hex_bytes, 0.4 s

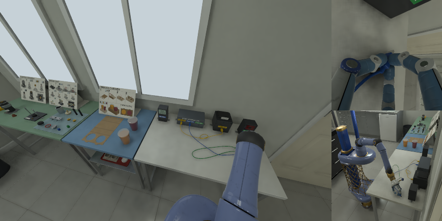R 694 758 537, 64 59 49, 76 -40 -51, 5, tips 0 -8 146, 8 6 144, -9 10 145. Base. Camera 780, 0 62 79, 100 0 0

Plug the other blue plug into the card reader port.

86A8C84E1815811820FFF800800800800800800800800800800800800
